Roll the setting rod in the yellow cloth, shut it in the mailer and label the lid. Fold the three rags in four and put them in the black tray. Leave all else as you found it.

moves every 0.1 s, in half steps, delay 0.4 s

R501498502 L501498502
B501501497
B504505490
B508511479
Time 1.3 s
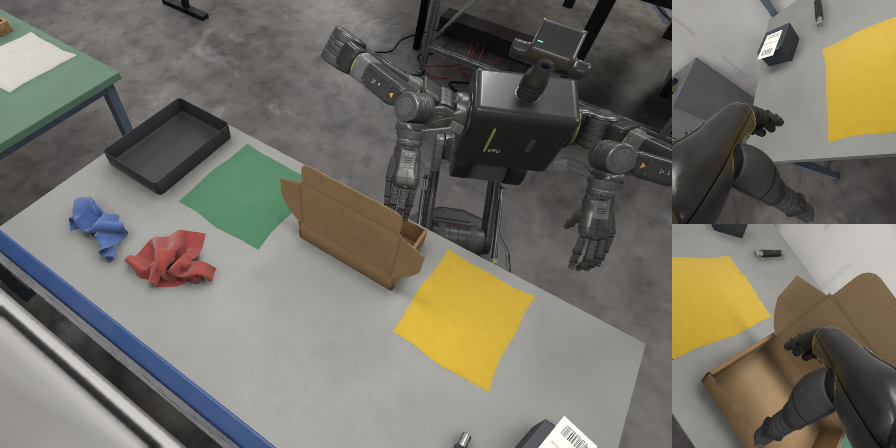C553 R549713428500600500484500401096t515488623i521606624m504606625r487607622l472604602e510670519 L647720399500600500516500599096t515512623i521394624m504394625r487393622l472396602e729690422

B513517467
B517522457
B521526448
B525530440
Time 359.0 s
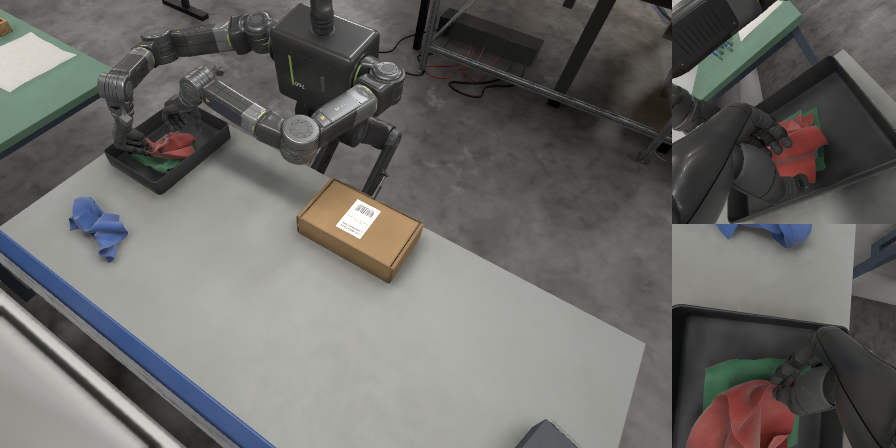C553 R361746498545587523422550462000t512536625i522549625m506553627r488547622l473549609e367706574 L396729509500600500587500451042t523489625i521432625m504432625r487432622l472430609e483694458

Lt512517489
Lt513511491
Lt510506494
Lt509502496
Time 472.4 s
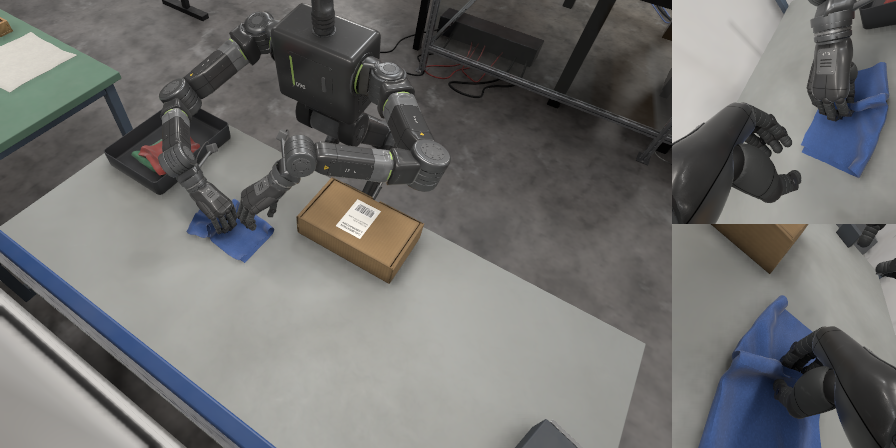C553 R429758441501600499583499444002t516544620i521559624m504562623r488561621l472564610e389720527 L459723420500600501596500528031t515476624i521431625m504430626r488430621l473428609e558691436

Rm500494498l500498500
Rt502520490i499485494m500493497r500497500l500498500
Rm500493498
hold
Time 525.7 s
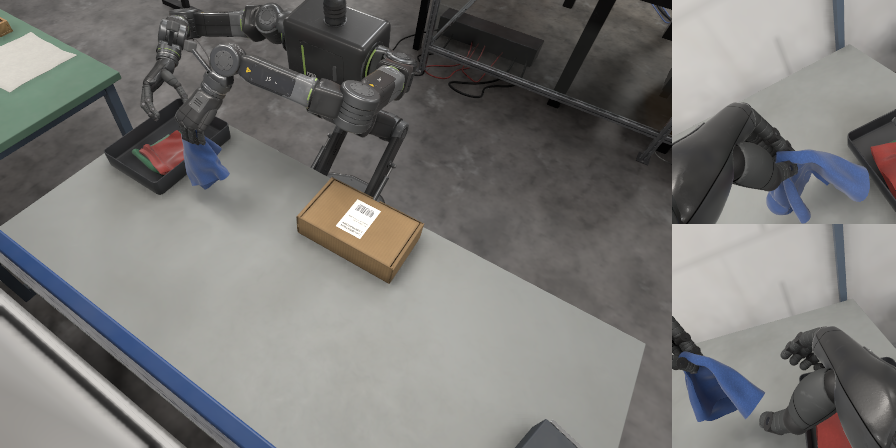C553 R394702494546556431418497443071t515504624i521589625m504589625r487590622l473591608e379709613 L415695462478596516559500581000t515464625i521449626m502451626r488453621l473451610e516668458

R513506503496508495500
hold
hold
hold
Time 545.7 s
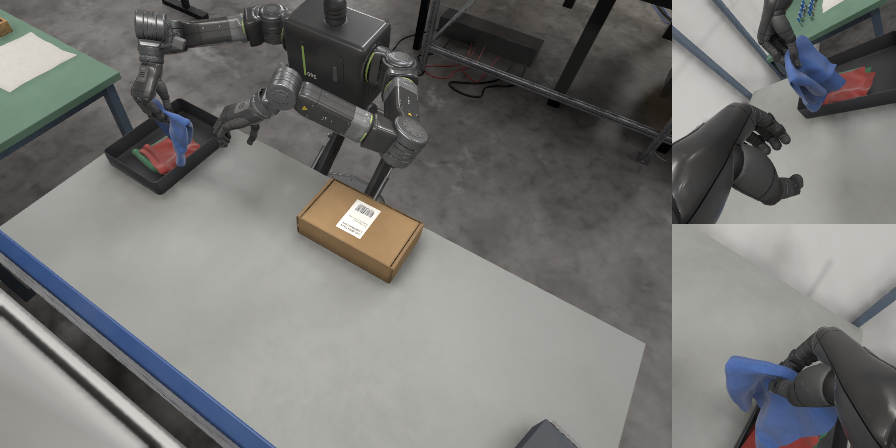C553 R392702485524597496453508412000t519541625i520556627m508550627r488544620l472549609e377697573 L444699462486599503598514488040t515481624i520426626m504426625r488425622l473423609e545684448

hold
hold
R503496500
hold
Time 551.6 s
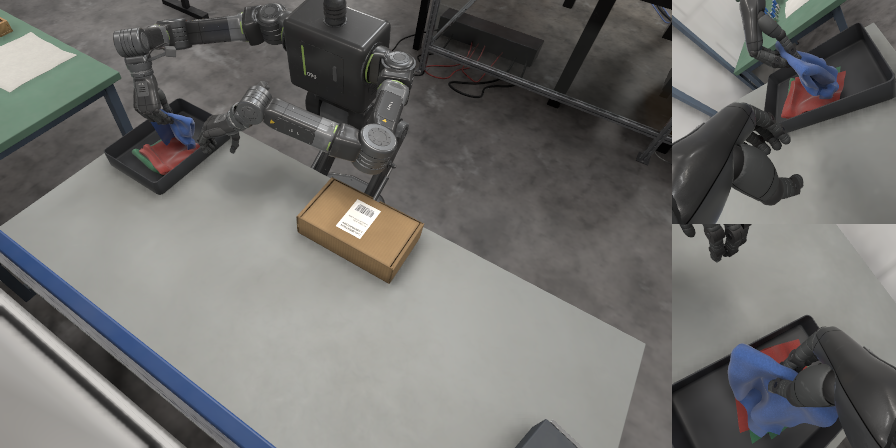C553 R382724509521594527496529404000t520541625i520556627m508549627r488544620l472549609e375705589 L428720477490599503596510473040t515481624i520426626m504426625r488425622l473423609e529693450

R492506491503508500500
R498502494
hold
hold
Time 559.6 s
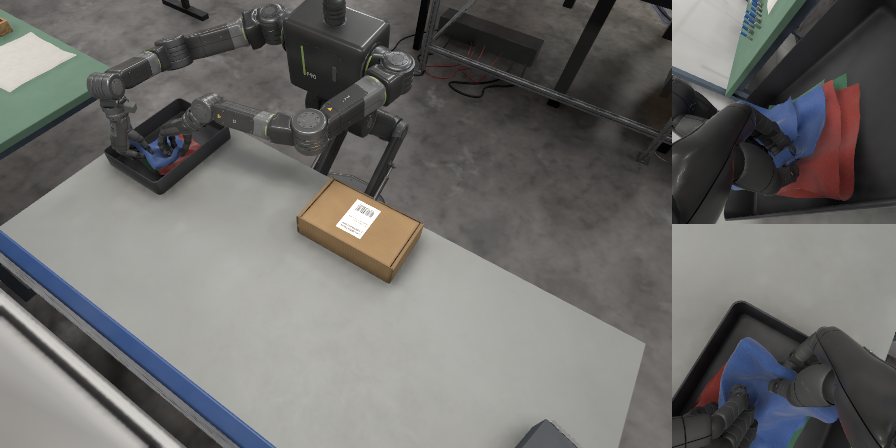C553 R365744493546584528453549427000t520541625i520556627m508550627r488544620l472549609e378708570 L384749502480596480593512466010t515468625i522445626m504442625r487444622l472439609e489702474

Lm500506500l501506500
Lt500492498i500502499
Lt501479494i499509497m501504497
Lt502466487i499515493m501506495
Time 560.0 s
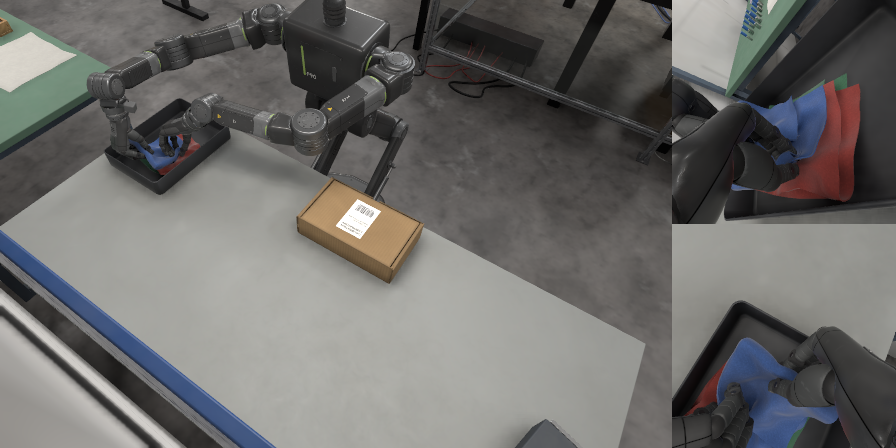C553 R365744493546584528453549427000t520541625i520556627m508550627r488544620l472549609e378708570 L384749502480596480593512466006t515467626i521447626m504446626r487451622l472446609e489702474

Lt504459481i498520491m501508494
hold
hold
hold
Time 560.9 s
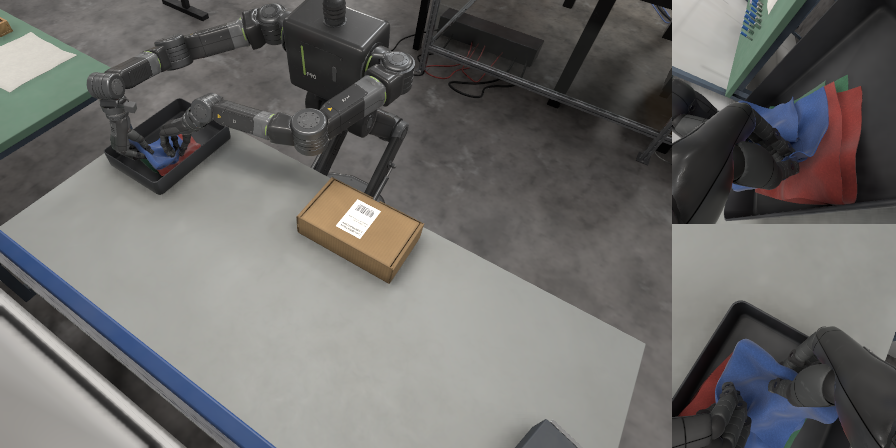C553 R365744493546584528453549427000t520541625i520556627m508550627r488544620l472549609e378708570 L384749502480596480593512466000t517464626i521448626m504450625r487453621l473451609e489702474

Rt496478501i500517499m499516500l501510499 Li498522490
Rt499490500i500507499r500505498l501506499
R504496502t500498500i500501499
Ri500498500
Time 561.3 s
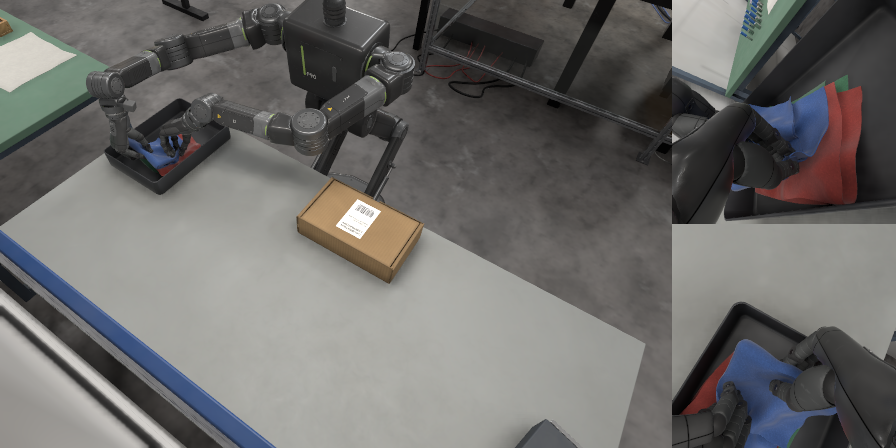C553 R365743493546584528453549427002t518540623i521559626m505556625r487559623l471561610e378708570 L384749502480596480593512466000t517464626i521448626m504450625r487453621l473451609e489702474

Rr500501500
Rm500499500
hold
hold
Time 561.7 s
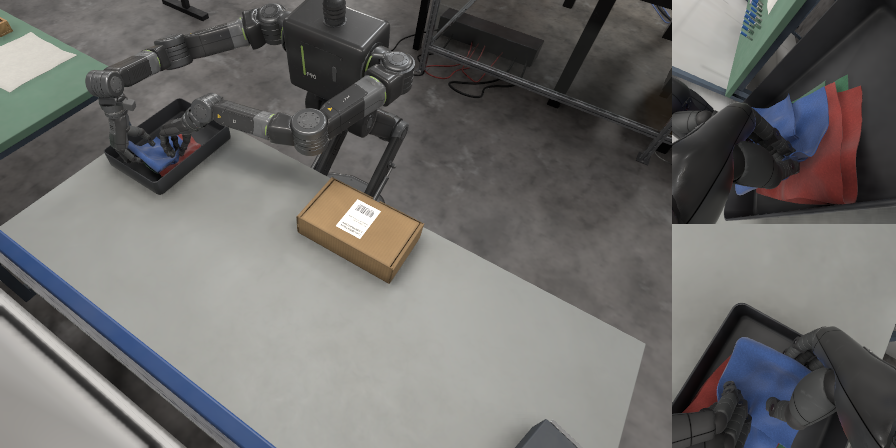C553 R365742493546584528453549427036t515521624i521573625m504572625r487571621l472573609e378708570 L384749502480596480593512466000t517464626i521448626m504450625r487453621l473451609e489702474

R499488498
R495480494
R494468492
R492462494
R493458501498498507500
R492460506495498512500
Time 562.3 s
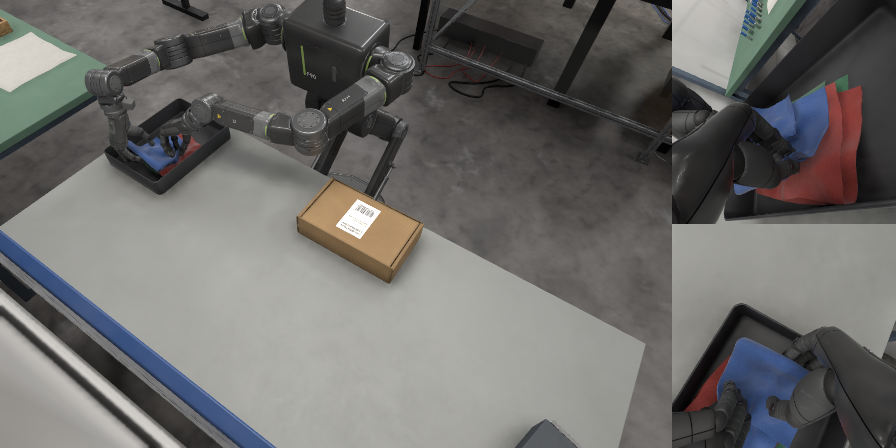C553 R364741493546584528453549427034t515522624i521571626m504571625r487572621l472574609e378707570 L384749502481596480593512466000t517464626i521448626m504450625r487453621l473451609e489702474

R490458516493498516500e491480526 L504496502
R490460519493498516500
R491468521494498515500
R494478515496498511500
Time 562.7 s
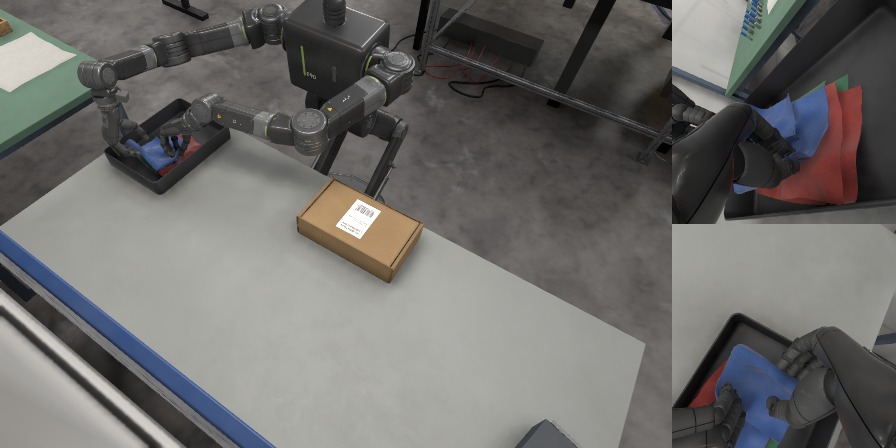C553 R362734492543586527452547426034t515522624i521571626m504571625r487572621l472574609e379704567 L384749501480596480593512466000t517464626i521448626m504450625r487453621l473451609e489702474

R498488510
hold
hold
R503496500
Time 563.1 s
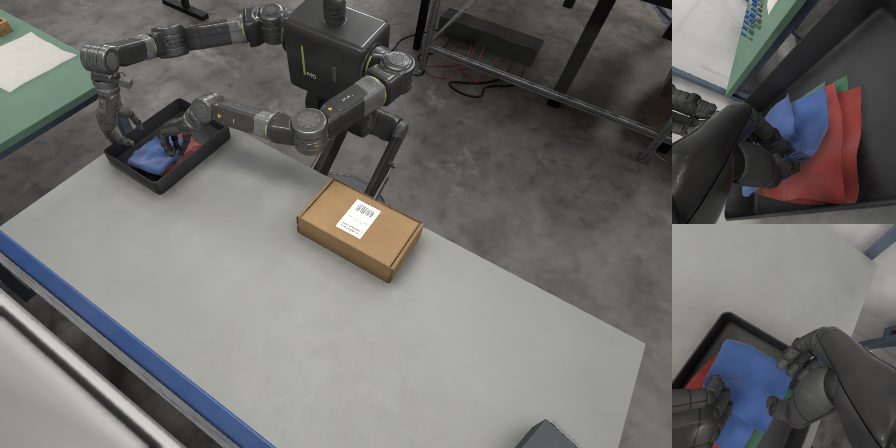C553 R359727496533591524449539423034t515522624i521571626m504571625r487572621l472574609e377700573 L384749502480596480593512466000t517464626i521448626m504450625r487453621l473451609e489702474

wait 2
R502498509495498504500
R503498519490496506500
R502500530485494510500
R501502538480492514500
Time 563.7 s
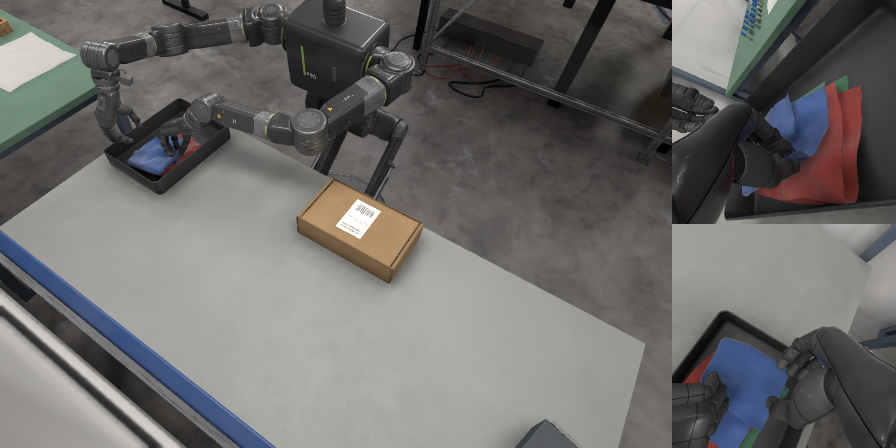C553 R359726496532592523449538423034t515522624i521571626m504571625r487572621l472574609e376700574 L384749502480596480593512466000t517464626i521448626m504450625r487453621l473451609e489702474

R502504540479490515500
R504506539478490514500
R504510536478490514500
R506512535478490514500
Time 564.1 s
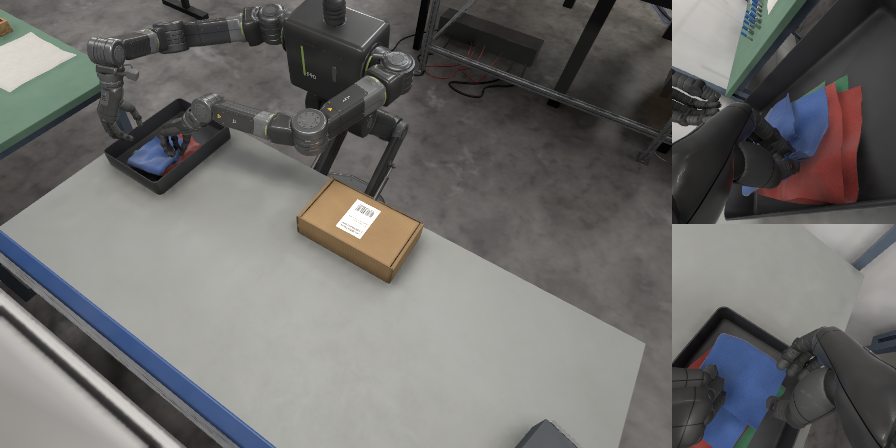C553 R358727500526595517449528419034t515522624i521571626m504571625r487572621l472574609e376702581 L384749502480596480593512466000t517464626i521448626m504450625r487453621l473451609e489702474

R509512532479490515500
R512514529479490515500
R515516527478490514500
R516518526478490514500
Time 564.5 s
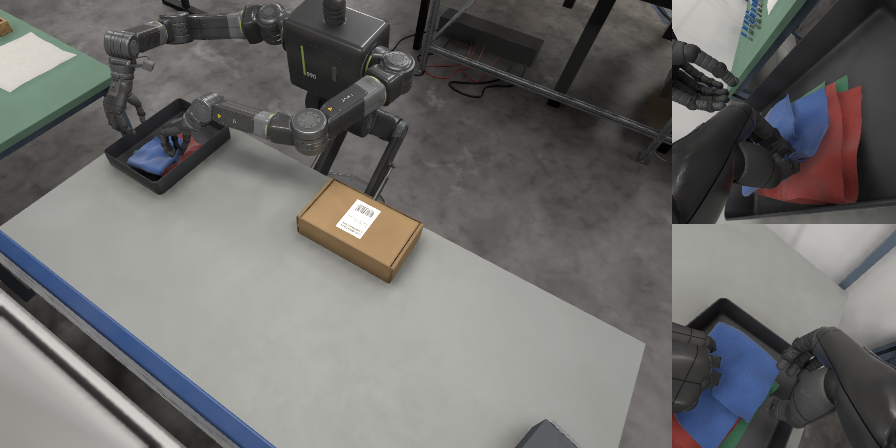C553 R358729508515599503454509412034t515522624i521571626m504571625r487572621l472574609e376704598 L384749502480596480593512466000t517464626i521448626m504450625r487453621l473451609e489702474

R516522523479490512500
R516526523480490514500
R517528520479490515500
R517532520478490514500 L503498500
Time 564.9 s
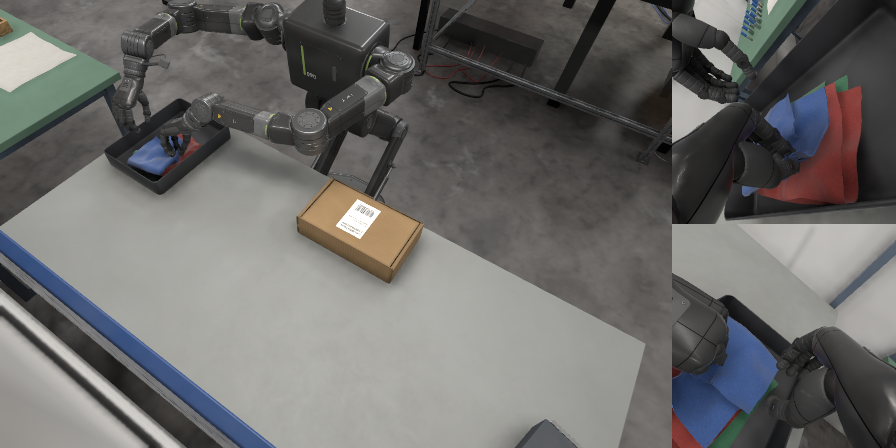C553 R359733513505599487460490409034t515522624i521571626m504571625r487572621l472574609e379703615 L384749502480596480593512466000t517464626i521448626m504450625r487453621l473451609e489702474

R517536520478490514500
R514536520478492514500
R513530515482492513500
R511522509488494507500
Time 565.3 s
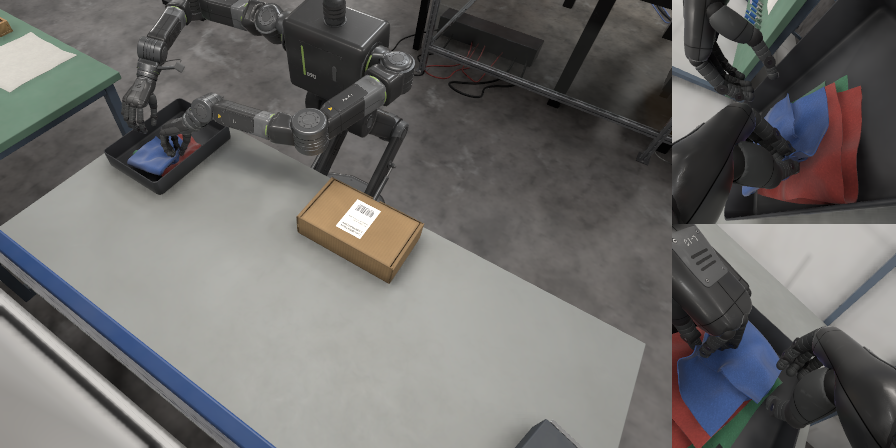C553 R362739517496596473469473409034t515522624i521571626m504571625r487572621l472574609e384697628 L384749502480596480593512466000t517464626i521448626m504450625r487453621l473451609e489702474

R509512505493496504500
hold
R504498499
hold
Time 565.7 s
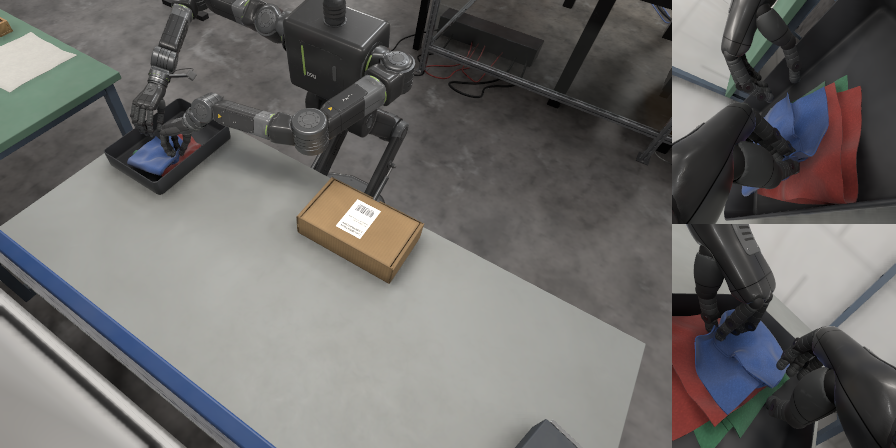C553 R364746520490591459478458412034t515522624i521571626m504571625r487572621l472574609e388692634 L384749502480596480593512466000t517464626i521448626m504450625r487453621l473451609e489702474

R503496500t500497500i500503500m500504500r500503500l500503500 L503496500
R504492505500502497500t500491500i500509500m500509500r500509500l500508500 L503488500503498500500
R505488509499504496500t500486500i500514500m500514500r500513500l500514500 L503478500507496499500
R506482513498506491500t500483500i500517500m500517500r500515501l500515499 L503466497511494501500
R506478516497508490500t500484500i500515500m500515500r500515500l500513498 L502458496514494501500
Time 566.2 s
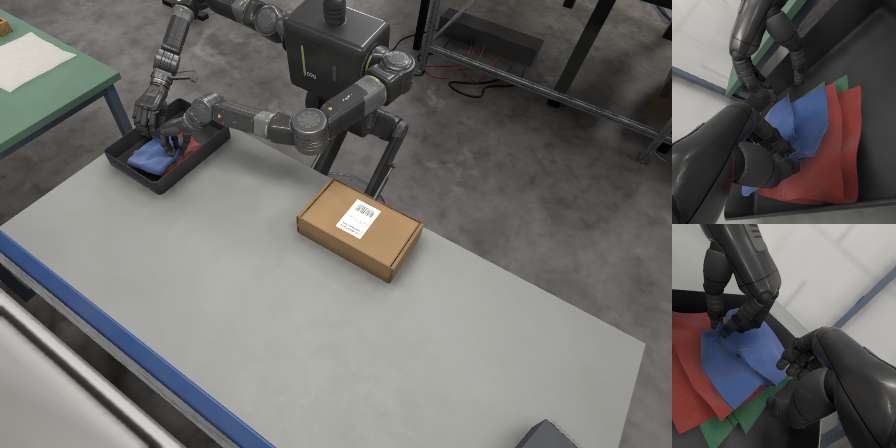C553 R364747520490590457479456413034t515522624i521571626m504571625r487572621l472574609e388691635 L384749502480596480593512466000t517464626i521448626m504450625r487453621l473451609e489702474

R507476518498510488500 L500456494516494500500
R507474518498510488500t500495500l500504499 L500454494516494500500e499472498
R507472518497508487500 L499454493516492500500e499462498
R506472516495508488500 L499452493517492499500e500468500
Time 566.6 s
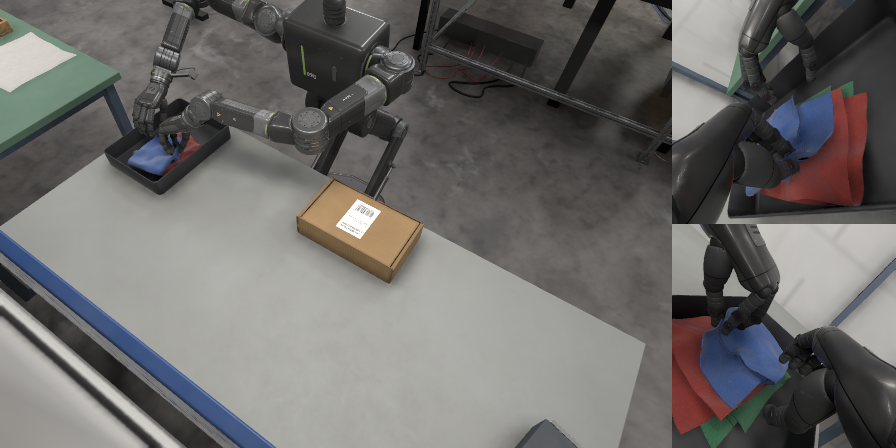C553 R364745522492590457475456414060t515510624i521585626m504585625r487584622l472588609e389689636 L384746502481597484594513469000t517464626i521448626m504450625r487453621l473451609e490701473

R507472518496512485500 L499456493518492500500e500482500
R506470516495514481500 L496456493518492500500e497480503
R506470516495516478500 L494456492520492499500e497476505
R506470516496516480500 L491456492521492500500e494480508
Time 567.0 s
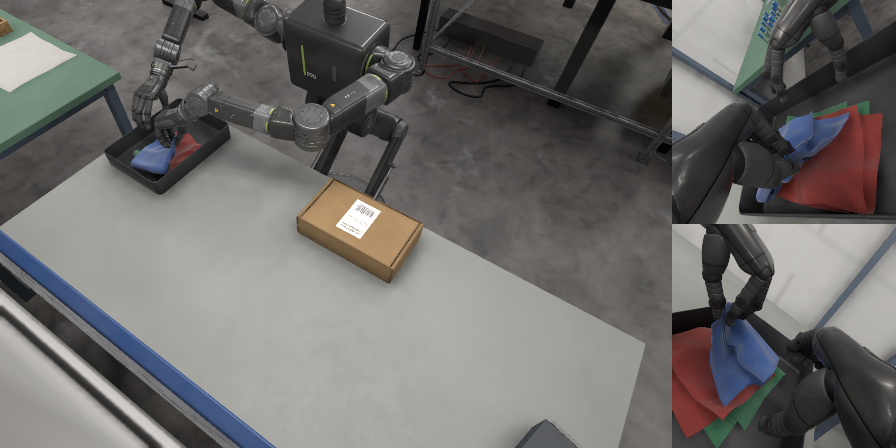C553 R365740525497589455466457417080t515499624i521594626m504594625r487594621l472595607e392685640 L384737501482598494595516475000t517464626i521448626m504450625r487453621l473451609e490696472

R507472512496512483500 L492464494517492501500e491484508
R508478509495508488500 L496474495511494501500e497488505
R505488503498504494500 L497486497506496500500e497492505
R503494500
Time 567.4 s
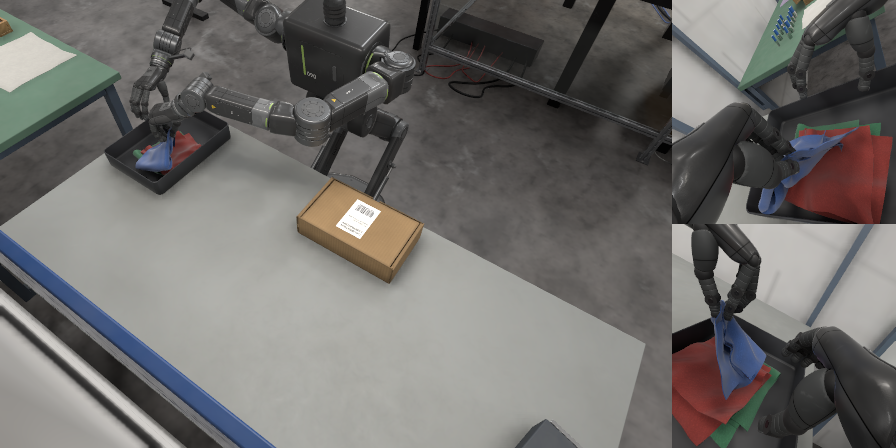C553 R366734529504588452452459422080t515499624i521594626m504594625r487594621l472596606e395680643 L383728500482598507597519483000t517464626i521448626m504450625r487453621l473451609e490692472

hold
hold
hold
hold
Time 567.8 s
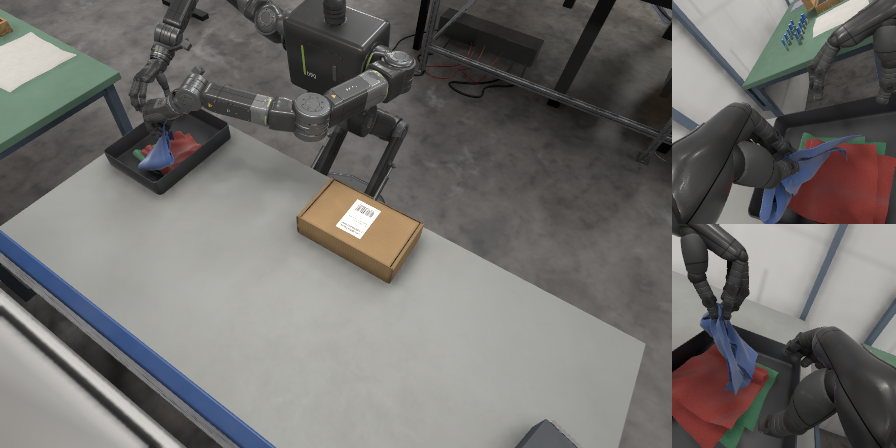C553 R367730531508586450444462426080t515499624i521594626m504594625r487594621l472596606e398677645 L381723499481597515597520489000t517464626i521448626m504450625r487453621l473451609e490689473

hold
R504500499
hold
R504498499
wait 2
R504494502499504496500 L502490499504498499500
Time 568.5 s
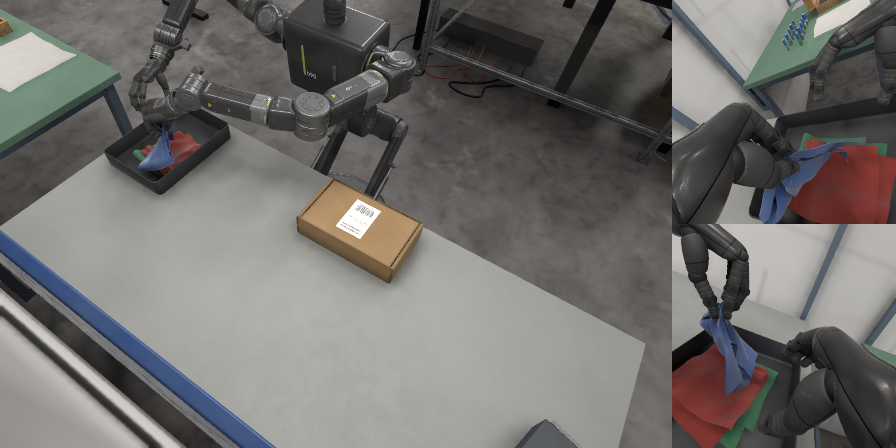C553 R366730531508586450444462426080t515499624i521594626m504594625r487594621l472596606e398677645 L381723499481597515597520489000t517464626i521448626m504450625r487453621l473451609e490689473

R505490503498508491500 L500482497510496499500e498490504
R505484506496512485500 L497474497516494500500e497482505
R504480507495514481500 L495468494518492500500
R505478509495516478500 L494464492520490499500
R505476509495516478500e513498512 L494462492521490500500e494488508
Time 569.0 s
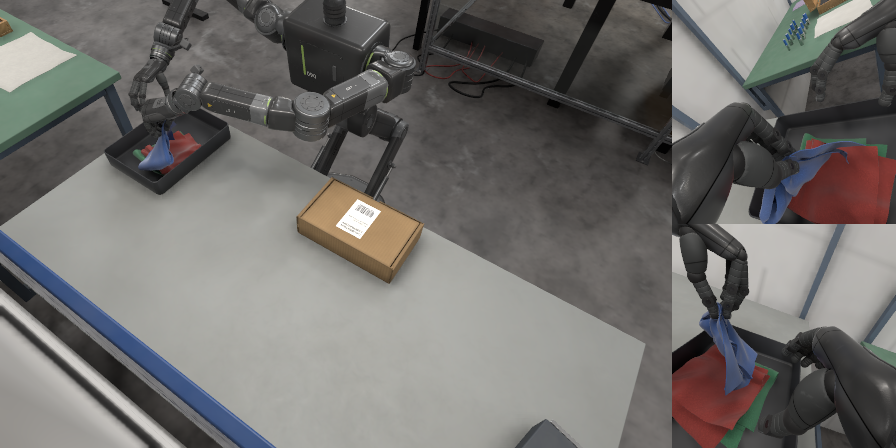C553 R366730531509586449442463428080t515499624i521594626m504594625r487594621l472596606e398677645 L381722498482597517597520490000t517464626i521448626m504450625r487453621l473451609e490689473

R505476509495516478500 L494462492521490500500e496482508
R503478510495516478500 L495462491521490500500e494486508
R503478510495516478500 L494460492521490500500e493490511
R502476509495516478500 L492460491523490499500e492488515
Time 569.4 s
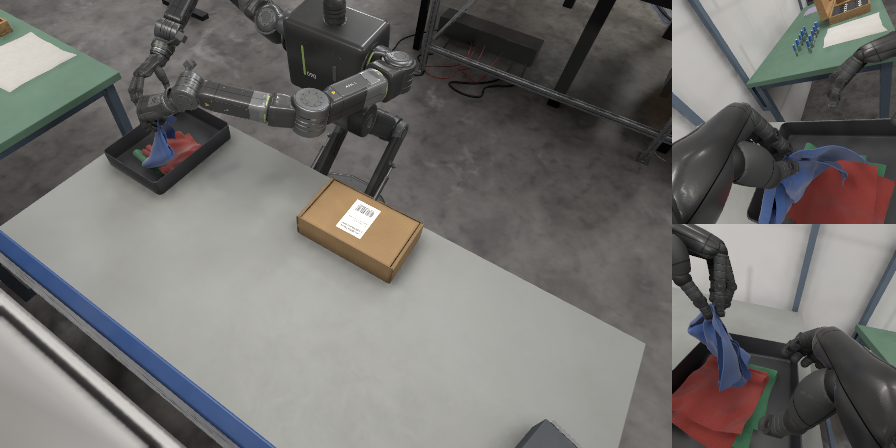C553 R367726533515582445430470435080t515499624i521594626m504594625r487594621l472596606e400676647 L379715498481594528598521499000t517464626i521448626m504449625r487453621l473451609e489687474

R502476509495516478500 L494458490523490499500e493486514
R502476509493516480500 L494458490521490500500m501509495e492486512
R504480507494512484500 L496464493518492500500e489490512
R504486505497510487500 L496474495514494501500
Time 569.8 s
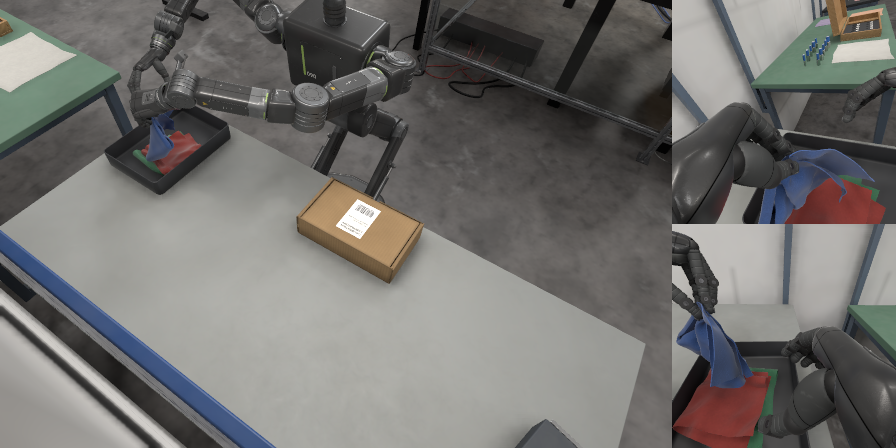C553 R367721534521577440419480445080t515499624i521594626m504594625r487594621l472596606e403675649 L377708496478589541598520509000t516464626i521448626m504449625r487453621l473451609e489684475

R504492502 L500486497
L502494499
hold
hold
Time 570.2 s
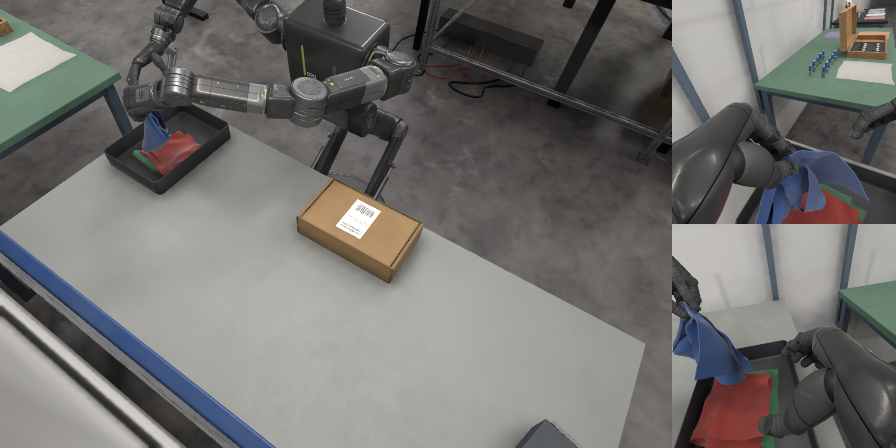C553 R367717536525571434412489454080t515499624i521594626m504594625r487594621l472596606e405674651 L375700495476582552597518518000t516464626i521448626m504449625r487453621l473451609e487681477

hold
hold
hold
hold
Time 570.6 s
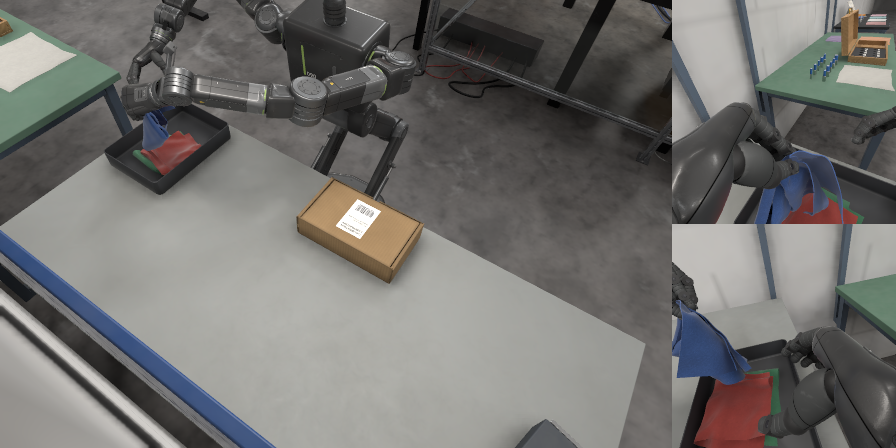C553 R367717536525571434411491456080t515499624i521594626m504594625r487594621l472596606e406673651 L375699495475581553597518519000t516464626i521448626m504449625r487453621l473451609e487681477

hold
hold
hold
hold
